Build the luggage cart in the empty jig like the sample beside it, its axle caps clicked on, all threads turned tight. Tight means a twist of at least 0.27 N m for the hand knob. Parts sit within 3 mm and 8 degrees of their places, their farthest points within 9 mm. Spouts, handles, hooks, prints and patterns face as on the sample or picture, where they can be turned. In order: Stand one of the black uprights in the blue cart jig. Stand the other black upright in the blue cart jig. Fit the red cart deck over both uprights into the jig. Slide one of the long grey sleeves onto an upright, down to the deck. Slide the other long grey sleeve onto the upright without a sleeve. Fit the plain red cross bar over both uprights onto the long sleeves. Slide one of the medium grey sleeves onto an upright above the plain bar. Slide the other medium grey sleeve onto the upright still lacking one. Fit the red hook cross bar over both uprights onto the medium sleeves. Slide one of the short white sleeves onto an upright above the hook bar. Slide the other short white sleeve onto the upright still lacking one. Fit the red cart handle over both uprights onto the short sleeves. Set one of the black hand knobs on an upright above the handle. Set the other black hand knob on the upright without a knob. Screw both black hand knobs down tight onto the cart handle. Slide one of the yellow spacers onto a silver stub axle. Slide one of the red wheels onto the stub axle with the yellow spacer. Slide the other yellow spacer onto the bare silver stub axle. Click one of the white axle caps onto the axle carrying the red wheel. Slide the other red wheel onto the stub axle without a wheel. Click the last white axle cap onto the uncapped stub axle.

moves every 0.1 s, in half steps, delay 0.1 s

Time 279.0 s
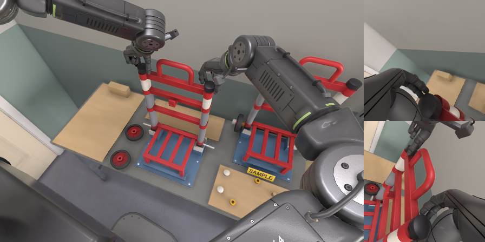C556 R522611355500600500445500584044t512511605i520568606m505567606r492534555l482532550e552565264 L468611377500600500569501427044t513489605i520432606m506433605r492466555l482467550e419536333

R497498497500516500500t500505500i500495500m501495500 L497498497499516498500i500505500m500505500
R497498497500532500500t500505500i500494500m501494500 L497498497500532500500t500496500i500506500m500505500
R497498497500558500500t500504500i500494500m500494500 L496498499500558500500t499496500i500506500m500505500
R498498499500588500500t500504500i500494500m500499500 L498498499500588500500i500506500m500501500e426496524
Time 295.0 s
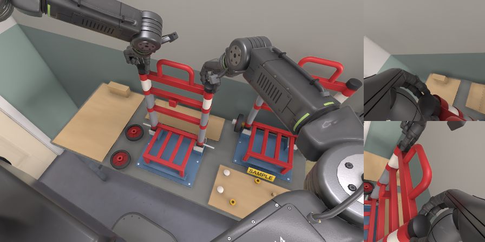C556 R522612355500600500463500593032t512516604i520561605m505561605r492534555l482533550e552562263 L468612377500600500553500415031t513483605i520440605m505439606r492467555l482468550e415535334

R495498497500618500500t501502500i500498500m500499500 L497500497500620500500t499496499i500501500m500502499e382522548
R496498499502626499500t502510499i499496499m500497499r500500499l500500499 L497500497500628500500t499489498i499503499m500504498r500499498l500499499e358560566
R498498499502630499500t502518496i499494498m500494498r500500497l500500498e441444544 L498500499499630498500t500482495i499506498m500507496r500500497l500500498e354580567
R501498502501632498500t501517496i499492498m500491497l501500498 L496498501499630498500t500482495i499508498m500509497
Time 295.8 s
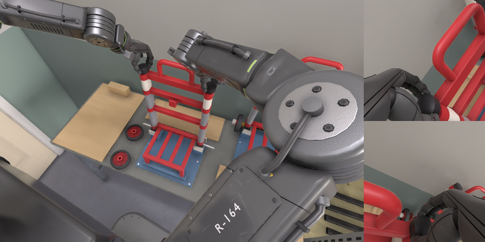C556 R522612356499600500585501553027t512519604i521557605m506560606r492534551l483533547e532544276 L468612376499600499426498433028t514481604i520441605m505440605r492466551l483467546e378551346

R500498494499622498500r500500498l500500498e383486574 L499498498501620498500
R500498494499606498500t502514497i498494499m499491497r500500498e376484564 L499498498499606496500t498483495r500500498l500500498
R498496494500572500500t503516497i499493499m499490497r500501498l500501498e402486544 L501496498499574496500
R498496494502540499500t503518496i499492498 L501496496499542496500
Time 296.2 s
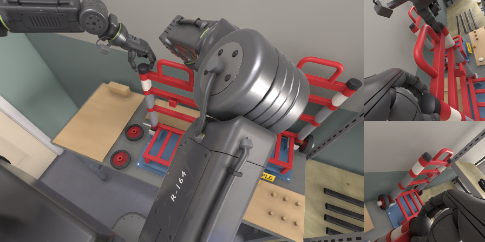C556 R522612356500600499600500495028t511519604i520558605m505561605r492534549l482533544e514541286 L468612377499600500401499487028t516481604i520441605m505441605r492466549l482467544e375562350

Rt503517496m499489496 Lt496482495r500499499l500499499
Rm499488496r499501499l500501499
Rt504516496
Lt495482495r500499499l500499499
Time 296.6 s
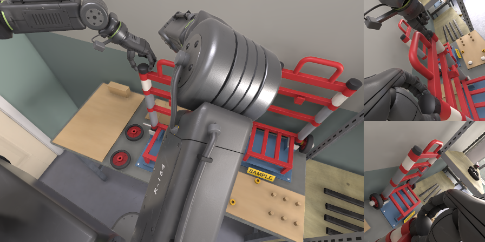C556 R522612356500600500599500488027t511519604i521558605m505561606r491535547l482535543e511540287 L468612377500600501400500494028t516482604i520441605m505441605r492465548l482466543e375563350

R498498494500496500500t502508498i499496499m500494498 L501498498498498501500t497491498i500504499m500504499
R498498494500494500500t499500500i500499500m501500500r501500500 L501498496498496501500t501500500i500501500m500501500r500501500l500501500
R498498494500492500500t500499500i500501500m500501500 L501498496500492500500t500501500i500499500m500499500r500501501l500501501
R498498494501490502500t500499500i500501500m500501500 L501498496500492500500t500501500i500498500m500498500
R498498494501480502500t500498500i500502500m499502500 L499498496500482500500t499501500i500497500m500497500
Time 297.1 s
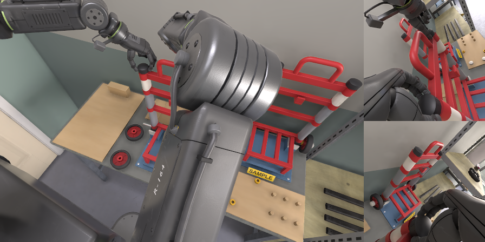C556 R522612355501600500600499491031t512518604i521560606m505563606r492535547l482535543e511540287 L468612377500600500400500491032t516484604i520440605m505440605r492466548l482466543e375563350

R501498496501464502500t500497500i500502500m500502500 L499498496500466500500t500502500i500497500m500497500
R501500496498436501500t500494500i499508499m500506499r500499503l500499503e547492467 L501498496501436502500t499506500i500494500m500494500r500500502l500500501
R501500496498404501500t501495500i498509499m500504499e596510448 L501498496501404502500t498505500r500501502l500500503
R501500496500380500500t501496500i499505500l501498503e627524431 L501498496501380502500t497503500i500496500r500500504e532434481
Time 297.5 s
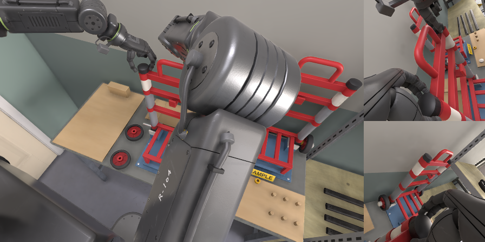C556 R522612355500600499598500520042t512513604i521567605m505568605r492534550l482534545e517538282 L467612377499600500407499463042t515488604i520434605m505434606r492466550l482466545e375557348

R501498498501366502500r499499505l500499503e641544424 L503498497500366500500l501501504
R501496498502360501500l500499503 L504496499501360498500r500500504l501501503
R499498498502358501500i500499500l500500503 L502496499504358499500l501501503
R499498498502358501500 L498496501504358499500e615454482
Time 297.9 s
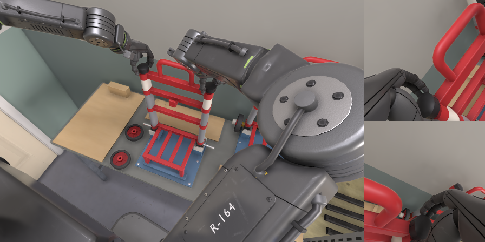C556 R522612355500600499566501575045t512511604i520568605m505568605r492533554l482533548e534543273 L468612376499600498448498414044t513489604i520433605m505433606r492466554l482467549e381550346

R499498498502358501500r500500501 L498498499502358501500l500500501e636446466
R499498498502362501500 L497498497502360501500e651438446
R501498498502366501500 L499496496502364501500e649454444
R502496499505384503500 L499496496502382501500e629474449
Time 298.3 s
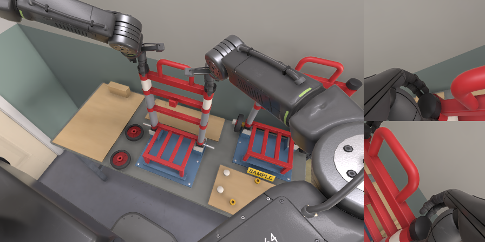C556 R521612355501600498494502600045t512511604i520568605m505568605r491533555l482533550e547553263 L468612377501600499523499403044t513489604i520433605m505433606r492467555l482467550e400541342

R500498500503408503500 L499496496501408502500e603488458
R498498501503440503500 L497498497501440502500e572494467
hold
L495498497500488500500
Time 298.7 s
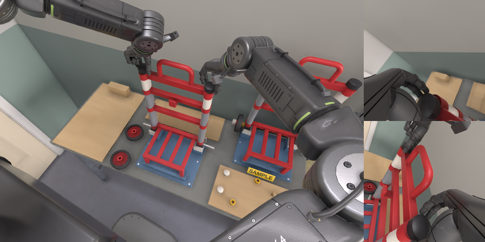C556 R522612355500600500446500584045t512511604i520568605m505568605r491533555l482533550e552565264 L468612377500600500568500426044t513489604i520433605m505433606r492467555l482467550e419537333

R495498497500496500500
hold
hold
hold
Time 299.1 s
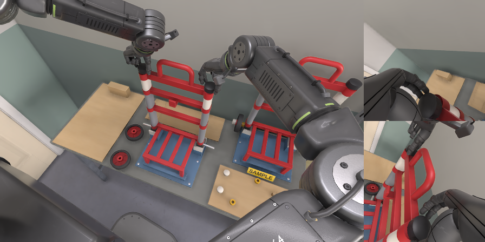C556 R522612355500600500445500583045t512511604i520568605m505568605r491533555l482533550e552566264 L468612377500600500569500427044t513489604i520433605m505433606r492467555l482467550e419537333

R498498499500504500500t500503500i500497500m500498500 L499500498500502500500t500497500i500503500m500503500
R498498499500508500500t500505500i500495500m500495500 L497498497500508500500t500495500i500505500m500505500
R498498499500524500500i500495500 L497498497500524500500t500495500i500505500m500505500
R498500499500542500500t500504500i500495500m500495500 L498498499500544500500t500495500i500505500m501505500
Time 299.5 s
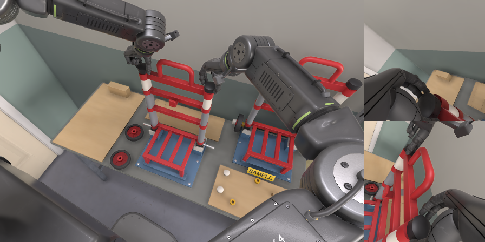C556 R522612355500600500449500586037t512515604i520564605m505564605r491533555l482533550e552565264 L468612377500600500566500425036t513485604i520437605m505437606r492467555l482467550e418536333

R495500497499574498500t500504500i500495500m500495500 L496500499500574500500t500496500i500505500m501505500e439494518
R495498497499600498500t500499500i500495500 L498500499500600500500t500496500i500502500m500501500
R496498499500618500500i500495500m500495500 L498500499499618498500t500496500i500499500e382522548
R498498499502626499500t501501500i500499500m501500500 L499500496499626498500t500495499i500503499m500504498e360560566
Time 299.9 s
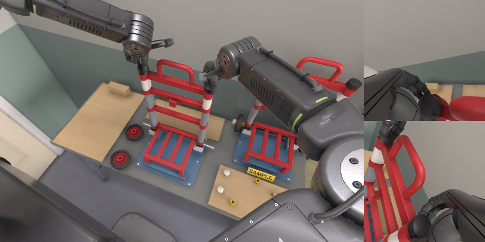C556 R522612355500600499493501600033t512514604i520559606m505560605r491533555l482533550e549555263 L468612377499600499524500403032t514483605i520438605m505438606r492467555l482467550e406535336

R500498500502630499500t501509499i499497499m500497499e443446544 L498498499499630498500t500489498i499507499m500508498r500499498l500500498e354580567
R500498500501632498500t502515497i499494498m500494498r500500498l500500498 L498498501501630498500t499484495i499510498m500511496r500500497
R501498498502632499500t502516497i499493498m499492498l501500498e427472569 L498498501501630498500t498484496l501500498
R503498495501632498500t502512498i499495499m499493498r500500497e413472577 L499498498501630498500t497482495m500510497r500500498l501499498
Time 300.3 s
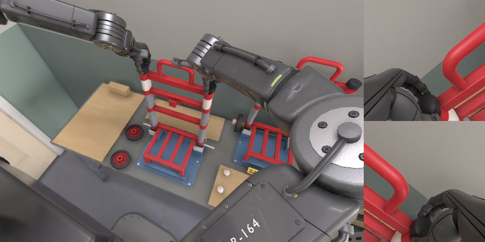C556 R522612356499600499560501580029t511518604i521558605m506561605r492533554l482533548e539547270 L468612377499600499454499411028t515481604i520441605m505440605r492466552l482467548e385547345

R503496495501632498500t503513498i498494499m499492498l501501498e401476580 L499496496501630498500r500500498
R501498496501630498500t503515496i498493498m499491497r500500498e395486581 L499498498501630498500r500500498l500500498
R500498494499622498500t504517496i498492498m499490497r500500498l500500498e383484574 L499498498501622498500
R502498491499608498500t506517496r500500498l500500498e376484564 L501498498501608496500t494483495r499500498l500500498
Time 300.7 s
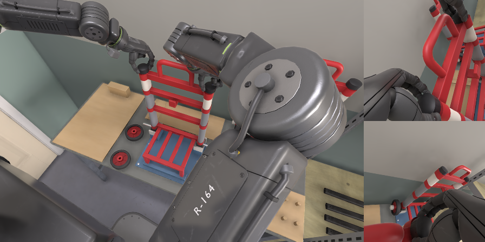C556 R522612356500600500596501529029t509518604i521558605m506561605r492533552l483534546e528543279 L468612377499600500411499455028t518481604i520441605m504441605r492466551l483467546e376554347

R499496490500574500500r500500498e401488547 L501496496499574496500
R500496492502542499500t509516496m499489496r500500498l500500498 L501496496499542496500t489482495r500499498l500499498
R498496494
hold
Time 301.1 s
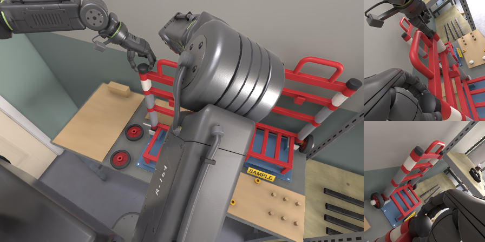C556 R522612355500600500599500489029t509519604i521559605m505561605r492533549l482534544e512541287 L468612377500600500400500493028t519481604i520441605m504442605r492466548l482466544e375563350

Ri498490497m500491497r500501499l500501499 Lt488482495r500499499l500499499
hold
R499498496500500500500t504508499i499495499m500495499 L501498496500500500500t493491498i500504499m501504499
R499498496500496500500t500500501i500500501m499500500r500499501l500499500 L501498496500496500500t501500500i500499500m500501500r500501501l500501501
R499498496500494500500t500499500i500501500m500501500 L501498496500494500500t500501500m500499500
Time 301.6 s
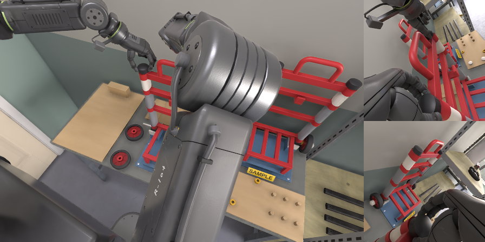C556 R522612355500600500599500489029t509518604i521559605m506561605r492534548l482534543e511540287 L468612377500600500400500493029t519482604i520441605m504441605r492465547l482465543e375563350

R499498496500492500500t500499500i500501500m500501500 L501498496500492500500t500501500i500498500m500498500
R499498496500482500500t501498499i500502499m500502499 L501498496500482500500t499502500i500498500m500498500
R499498496501466502500t500497500i499502500m500502500 L501498496501466502500t499502500i500497500m500497500
R501498496501436502500t502494500i499508500m500506500r500500502l500500502e547488467 L499498496501438502500t497506500i500494500m500493500r500500502l500500501
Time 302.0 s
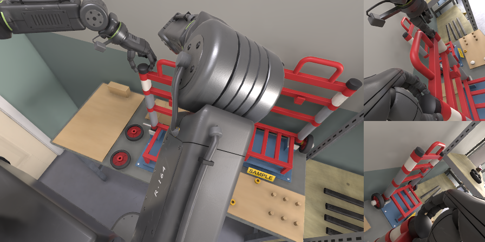C556 R522612355500600500600500493033t509517604i521561606m505563605r492533549l482533543e511540286 L468612377500600500401501489033t519484605i520439605m504439606r492466548l482466544e375563350

R501500496501406502500t502495501i499506500r500501504l501500503e596506448 L501498496501406502500t496504500m501494500r500499504l501502502
R501500498500380500500t503497501l501500505e627524431 L501498496500382500500t495503500r500500504l501501504e532436479
R501500498501366502500t502499500m500500499r500500502e641546424 L503498495500366500500
R503496497502360501500m500499500r500500502l500500503 L503498497502360499500r499500502l500500502
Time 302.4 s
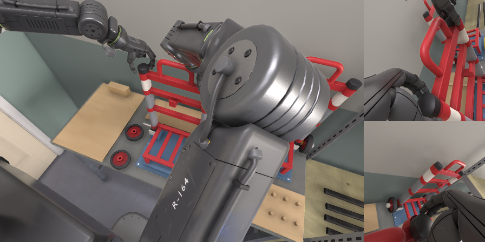C556 R522612355500600499589501545045t511511605i520568605m505569605r492534553l482533547e528541276 L467612376499600499420499441043t515489605i520433605m505433606r492466552l482468547e378552347

R501496498502360501500 L502496499504358499500t499500500l500500502
R499498498502358501500r500500502 L499496502504358499500t499500500r500500502e614456484
R499498498502358501500l500500501 L498498501502358499500e633450469
R499498498502360501500 L498498499502360501500l500500501e650440448
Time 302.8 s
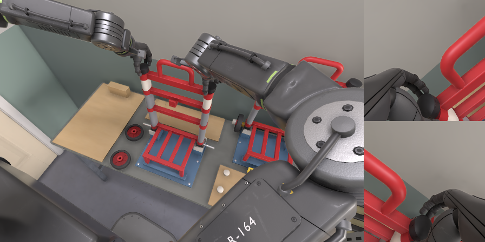C556 R522612355500600498541502591044t512511604i520568605m505568605r492533554l482533549e542547267 L468612377500600499475499403044t513489605i520433605m505433606r492466554l482468549e389546345

R501498498504366501500 L499496496502364501500r500500501e649454444
R501498498505384503500 L499496496502382501500e631472449
R499498498505410503500 L498496494501408502500e603488458
R496498499503440503500 L497498497501440502500e572494467
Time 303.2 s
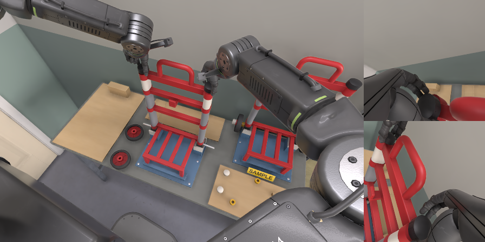C556 R522612355501600499462501593044t512511604i520568605m505568605r492533555l482533550e552563263 L468612377501600500553499415044t513489605i520433605m505433606r492466555l482468550e414537336

R494498500
hold
L495498497500496500500
hold
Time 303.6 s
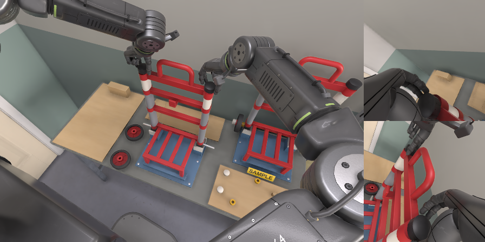C556 R522612355500600500445500584044t512511604i520568605m505568605r492533555l482533550e552566264 L468612377500600500568500427044t513489605i520433605m505433606r492466555l482468550e419536333

hold
R498500499499502498500t501503500i500497500m500497500 L499500498500504500500t500497500i500502501m500503500
R498498499499506498500t501505500i500495500m500495500 L498500499500506500500t500495500i500505501m500506500
R498498499499508498500i500495500m500495500 L498498499500508500500t500495500i500505500
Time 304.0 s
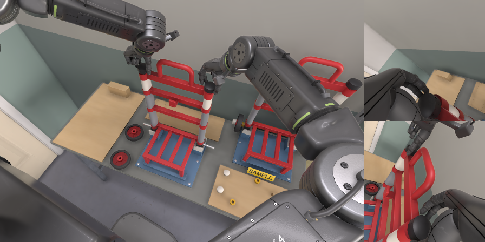C556 R522612355500600500446500584040t513513604i520566605m505565605r492533555l482533550e552566264 L468612377500600500568500426039t513487605i520435606m505435606r492466555l482468550e419536333

R498498499500510500500t500504500i500495500m500495500 L496498499500508500500t500495500i500506500m500506500
R498498499500510500500t500499500i500495500m500495500 L498498499500508500500t500496500i500507500m500501500
R498498499500512500500i500495500m500495500 L498500499500510500500t500496500i500501500
R498498499500524500500i500495500m500495500 L499500498500522500500t500495499i500504499m500504498
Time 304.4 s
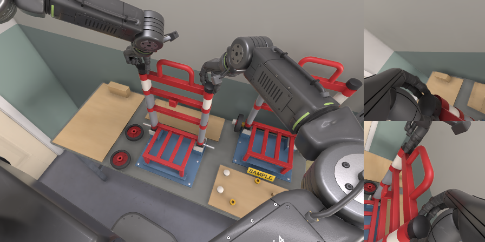C556 R522612355500600500450500587034t512514604i520560605m505560605r492533555l482533550e552565264 L468612377500600500565500424032t513483605i520439606m505438606r492466555l482468550e418536333

R498500499500542500500i500495500m500497500 L499500498500540500500t501483496i499510497m500511496r500500498l500499499
R499500496500572500500t500501500i500499500m500499500 L498498499500568500500t502472490i498517495m500516494l501500498e441496518
R499500496500598500500t501513498i499494498m500494497r500501499l500500499 L497498497499594498500t501477493i498514496m500512496r500500497
R499498496500616500500t502525494i498489496m499488495r500500498l500500498 L499498496499610498500t499479493m500510497l501500498e387518542
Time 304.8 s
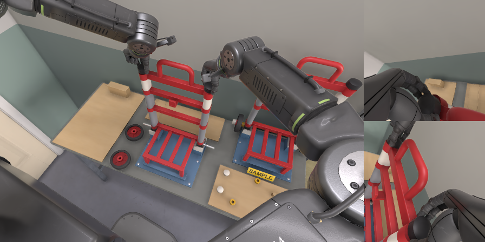C556 R522612355500600499481501598031t512515604i521557606m506560606r492533555l482533550e550558262 L468612377499600500538500408027t517481604i520441605m505441605r492466553l483467548e411535335

R499498498500626500500t504532489i497484494m499481492r500500497l501500498 L499498496499620498500t496476492i499513497m500511497r500500498l501500498e369550559
R501498498499630498500t506531490l501500498e440448547 L499498496500622500500t494473490i499515496m500512496r500500498e363578567
R501498498501630498500t510531490i497484495m499480493r500500498l501500498 L499498498501622498500t494471489i499517495m501514495r500500498l500500498
R501498498501630498500m499480492r500500498l500500498e428474571 L499498498501622498500t493472489r500500498l500500498
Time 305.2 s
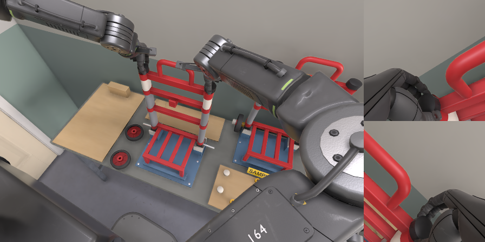C556 R522612356499600499548502588027t506517604i520556605m505559605r492533552l483533547e541548268 L468612377499600499474499404025t520480604i520442605m504442605r492466551l483467546e390544344

R503498495501630498500t513531489r500500498l500500498e411472577 L499498496499622498500t492471489i498516495r500500498l500500498
R502498493499622498500e404476577 L501498496499622498500t491471488r500500498
R500498492499608498500t515532489r500500498l500500498 L501498496499622498500
R498498492499574498500 L501498496501614498500t489471488r499499498l500499499
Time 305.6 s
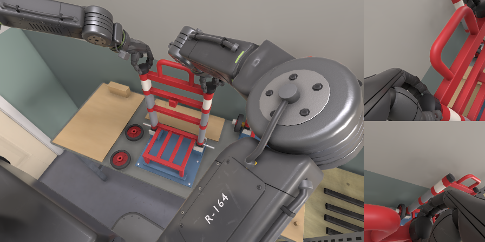C556 R522612356499600500589501546027t505517603i521555605m506559606r492533550l482533545e532544276 L468612377499600499425499434025t521480604i519442605m504442605r492466549l483467544e379550346

R498498492499542498500t516531489r500501498l500501498 L501498496501600498500
Rt518531489 L501496496499570498500t484471488
Rt520532488i497484494
L496496501499518498500t483473488i500510497r500499499l500499499
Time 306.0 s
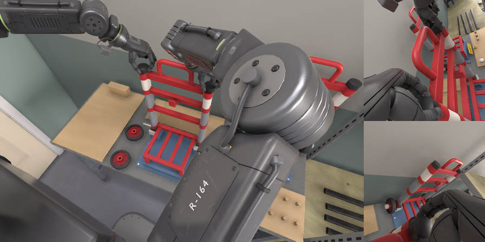C556 R522612356500600501597500523027t505518603i522556605m507558606r492534548l482534543e525544281 L468612376500600500402500480020t522477603i519446604m505443605r491465548l482466543e374561350

Rt519531488r499501499l500501499
hold
Rt519531488i494482493 Lt484475489i499508498m500514494r500499500
hold
R497500495498510501500
R497500495499524502500e475500517
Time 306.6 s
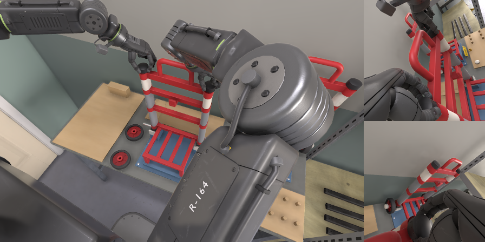C556 R522612356500600501597500523027t507518603i522557605m507558606r491535547l482535542e525544282 L468612376501600500401501483019t521476603i521447604m504442605r492464547l482465543e374562350

R497500495499542502500e447490526
R496500493498560501500e417484536
R496500493498560501500e415486537
R496498493498544501500t513531487m497480491r500501500e439494526 Lt495475490i497510496
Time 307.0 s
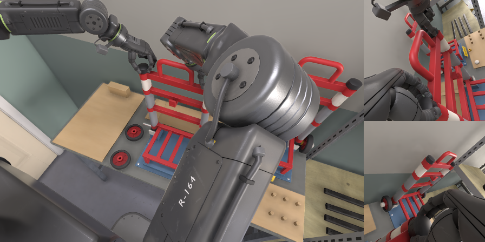C556 R522612356499600501600501507027t514518604i521556605m507559606r491535547l482535542e519542284 L468612376501600500401501483019t521476603i521447604m504442605r492464547l482465543e374562350

hold
hold
Rt499529489i497487495m500481492
Rt489515495m501485494
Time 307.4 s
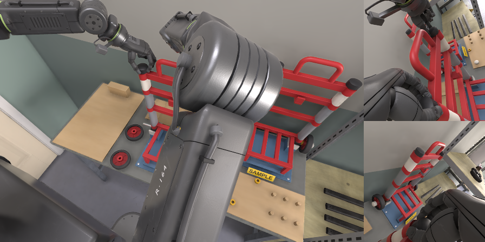C556 R523612357500600501599500489002t529537598i519549603m503554604r492536547l482535542e511541287 L468612376501600500401501484018t524477603i520448604m505444604r492464547l482465543e374562350

Rt488503501 L499496502
R488500487498500501500t493495504i499494498m500490495l500500501 L499496502501496502500t496485496i499505499m500506498
R488502487498496501500t492484508i500503501m501498499r500499503l501499503 L499496504501494502500t500499500i500501500m500501500
R488502487498494501500t490471510i501514502m501509500l501498506 L499496502501492502500t500501500i500499500m500499500
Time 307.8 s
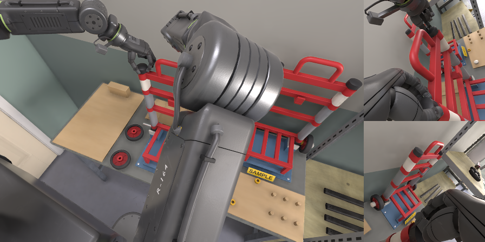C556 R523612357500600501599500489000t526547594i519549603m504553604r491536547l482535543e511541287 L468612376501600500401501484018t525477603i519448604m505444604r492464547l482465543e374562350

R490502486498492501500t489466510i501518502m501514501r500498507l500499504 L500498500500490500500t499500500i500499500m500498500
R489502489499482502500t486461510i501516501m500514501r500499505 L498498499500482500500t498499500i500498500m500497500
R487506491499466502500t482456508i500508500m500507500l500500501 L498498499500468500500t497499500i500497500m500497500e511474493
R483508492496438501500t479451506m500502500r500500502l500500501e542492472 L496498499498442501500t493504500i500491501m500492501r500500501l500501502
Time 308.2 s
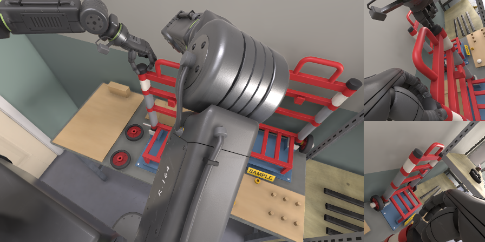C556 R524611356500600501600500494013t527541596i520567605m505567605r492534554l482534548e512539285 L469612377500600500403500477027t528484604i520446604m505442604r492464547l482465543e374561349

R483512492496406501500t477447504l500500501e589508454 L495498497498412501500t491507500i500489501m500491501r500502505
R479514491496378501500t477446502l500500501e622526439 L495498497498388501500t489505500i500490501r500501504l500501505e542444487
R479518489496362501500t476447500e638548428 L495498497500372500500t487502500
R479518489498356501500t475449498e632560426 L496498501502366499500t486498500r500502503l500500502
